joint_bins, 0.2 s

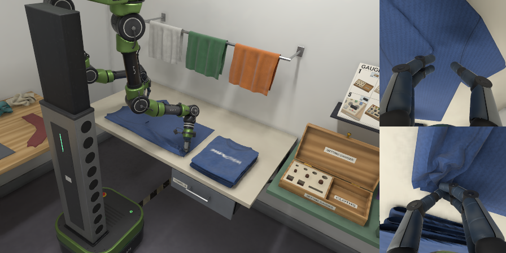R joints 29 0 76 -32 -100 -53, 332 -423 821, 0 0 -100, 91 42 0, 0, tips 0 -2 145, 12 2 145, -12 5 148. L joints -20 9 78 -21 -53 -145, 563 77 903, -1 0 -100, 99 12 -1, 29, tips 0 24 146, 12 -22 147, -12 -23 147. Torso joints 801. Base. Camera -868 -1091 1854, 74 41 -53, 53 -85 8

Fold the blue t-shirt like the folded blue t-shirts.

128 128 129 128 127 128 0 128 128 129 128 128 128 128 128 128 128 128 128 128 128 128 60 128 128 128 128 128 128 128 128 128 128 128 128 128
